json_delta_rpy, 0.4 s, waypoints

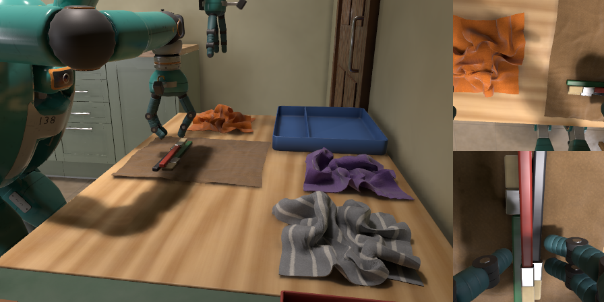R 439 -10 68, 0 1 -100, -100 -5 0, 28, tips 0 -23 146, 12 22 147, -12 22 147. L 510 201 242, 0 0 -100, 0 -100 0, 126, tips 0 75 145, 12 -74 147, -12 -74 147. Base. Camera 710 -861 318, -15 93 -32, 99 16 -1

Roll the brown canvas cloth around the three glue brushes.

{"right": {"position": {"x": -78.9, "y": -96.1, "z": -4.4}, "rotation": {"roll": 0.2, "pitch": 0.2, "yaw": -2.8}, "thumb": {"thumb_x": 0.0, "thumb_y": -0.1, "thumb_z": 0.0}, "index": {"index_x": 0.0, "index_y": 0.1, "index_z": -0.1}, "middle": {"middle_x": 0.0, "middle_y": 0.1, "middle_z": -0.1}}, "left": {"position": {"x": -0.1, "y": 0.0, "z": 0.1}}, "base": {"forward": -0.1, "left": 0.0, "turn_left": 0.0}}
